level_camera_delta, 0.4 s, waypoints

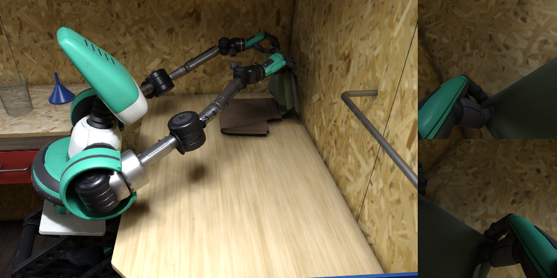R 292 506 1257, 75 54 39, 50 -84 21, 1, tips 22 44 122, 23 62 126, 4 58 125, -13 53 122, -27 55 109. L 279 503 1472, 84 53 -3, -53 84 -2, 0, tips 17 -44 122, 16 -60 126, 5 -57 125, -12 -53 122, -27 -54 109. Base. Camera 773, -1 54 84, 100 2 0

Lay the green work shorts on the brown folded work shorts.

R448548498476482546499t497527485i497478491m500491496r500500500l500500500 L448550497498499525499t503473486i503521491m500510495r500501500l500500500
